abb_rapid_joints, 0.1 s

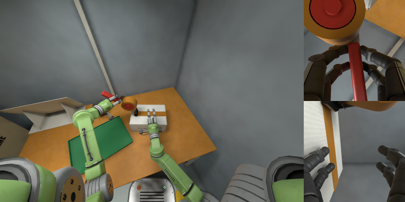R joints -41 -29 29 92 -73 -39 94, 522 5 191, 99 13 -5, 5 0 100, 91, tips 19 -54 146, 18 53 147, -18 53 147, -18 -50 147. L joints 24 -28 56 93 67 -82 -64, 582 241 294, 86 -33 -39, 1 78 -62, 15, tips 19 15 145, 18 -16 145, -18 -13 145, -18 18 147. Torso joints 741. Base. Head 0 48. Camera 107 0 807, 67 0 -74, 0 -100 0
T_ROB_R: MoveAbsJ [-41.0,-29.5,28.8,91.8,-73.2,-38.9,94.1], vmax, fine, tool0;
T_ROB_R: g_MoveTo 90.8;
T_ROB_R: Set_thumb [18.8,-54.2,146.1];
T_ROB_R: Set_index [18.4,52.6,146.7];
T_ROB_R: Set_middle [-18.4,52.9,146.6];
T_ROB_R: Set_ring [-18.4,-49.6,147.0];
T_ROB_L: MoveAbsJ [23.7,-27.6,55.9,92.6,67.1,-81.8,-64.0], vmax, fine, tool0;
T_ROB_L: g_MoveTo 15.1;
T_ROB_L: Set_thumb [18.7,14.8,144.8];
T_ROB_L: Set_index [18.4,-16.3,145.1];
T_ROB_L: Set_middle [-18.4,-12.9,144.6];
T_ROB_L: Set_ring [-18.4,18.0,146.9];
Set_torso [741.1];
Set_base [0.0,0.0,0.0];
Set_head [-0.1,48.0];

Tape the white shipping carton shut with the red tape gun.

T_ROB_R: MoveAbsJ [-40.9,-29.0,27.9,91.4,-74.2,-38.7,95.7], vmax, fine, tool0;
T_ROB_R: Set_thumb [19.3,-54.1,146.2];
T_ROB_R: Set_index [18.4,52.4,146.7];
T_ROB_R: Set_middle [-18.4,53.4,146.3];
T_ROB_R: Set_ring [-18.4,-70.3,142.1];
T_ROB_L: MoveAbsJ [30.1,-23.8,53.9,87.4,74.7,-84.6,-67.7], vmax, fine, tool0;
T_ROB_L: g_MoveTo 0.3;
T_ROB_L: Set_thumb [18.7,-15.5,125.9];
T_ROB_L: Set_index [18.9,28.3,117.6];
T_ROB_L: Set_middle [-17.9,26.5,119.1];
T_ROB_L: Set_ring [-17.9,-29.7,112.3];
Set_base [0.0,0.1,0.0];
